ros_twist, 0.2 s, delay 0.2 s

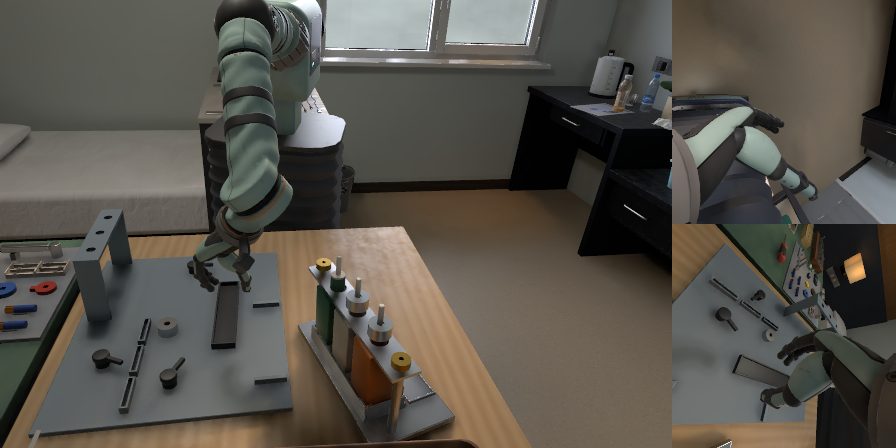R 36 -708 1022, 18 23 -96, -97 21 -14, 46, tips 13 10 104, 20 69 106, 6 68 105. L 145 240 812, 82 -57 -10, -7 -27 96, 81, tips 13 10 103, 18 -89 104, 3 -90 105. Base. Camera 246 -1308 1469, -7 88 -47, 99 10 4

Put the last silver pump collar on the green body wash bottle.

right_twist: {linear: {x: -0.182, y: 0.034, z: 0.009}, angular: {x: -0.21, y: 0.49, z: -1.58}}
right_gripper: {position: 0.046}
right_thumb: {thumb_x: 0.000, thumb_y: 0.000, thumb_z: 0.000}
right_index: {index_x: 0.000, index_y: 0.000, index_z: 0.000}
right_middle: {middle_x: 0.000, middle_y: 0.000, middle_z: 0.000}
left_twist: {linear: {x: 0.000, y: 0.000, z: 0.000}, angular: {x: 0.00, y: 0.00, z: 0.00}}
left_gripper: {position: 0.081}
left_thumb: {thumb_x: 0.000, thumb_y: 0.000, thumb_z: 0.000}
left_index: {index_x: 0.000, index_y: 0.000, index_z: 0.000}
left_middle: {middle_x: 0.000, middle_y: 0.000, middle_z: 0.000}
cmd_vel: {linear: {x: 0.000, y: 0.000}, angular: {z: 0.00}}
